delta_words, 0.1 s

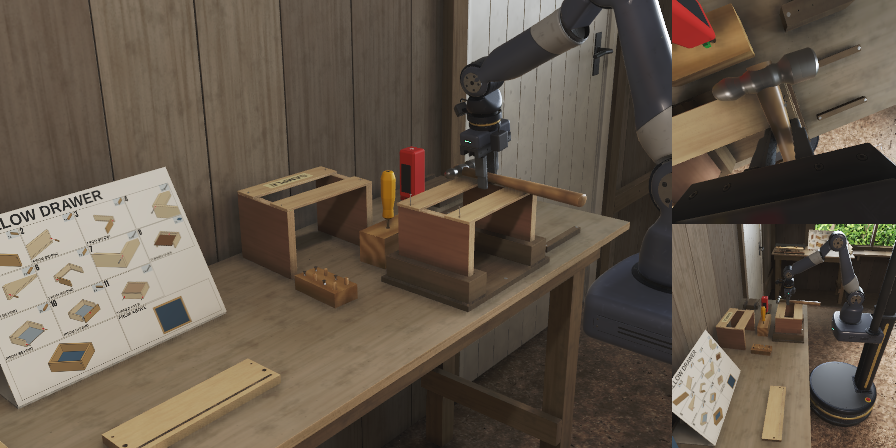R 301 542 1630, 10 99 9, 72 -13 68, 23. Base. Camera 714, -1 36 93, 100 3 0

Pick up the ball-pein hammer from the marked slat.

R left 1 up 9 near 2 close 23 B500500500
